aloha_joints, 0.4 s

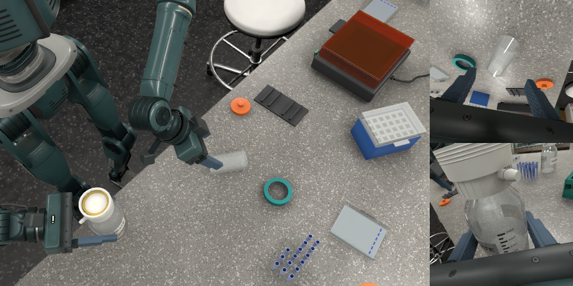R joints 22 76 -61 117 -102 -12 -18, 447 -218 997, 74 63 -24, 65 -76 -2, 68. L joints 97 -1 -117 76 -105 84 -49, 541 27 1009, 39 39 -84, -75 65 -5, 78. Torso joints 496. Base. Camera 746 -326 1743, -24 44 -87, 86 51 2
[1.694, -0.023, -2.038, 1.328, -1.833, 1.461, -0.863, 0.71, 0.379, 1.320, -1.065, 2.047, -1.781, -0.217, -0.313, 0.62, 0.496, 0.000, 0.000, 0.000]

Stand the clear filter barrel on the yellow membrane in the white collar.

[1.680, -0.071, -2.134, 1.364, -1.951, 1.437, -0.900, 0.71, 0.378, 1.321, -1.064, 2.049, -1.779, -0.218, -0.316, 0.53, 0.497, 0.000, 0.000, 0.000]
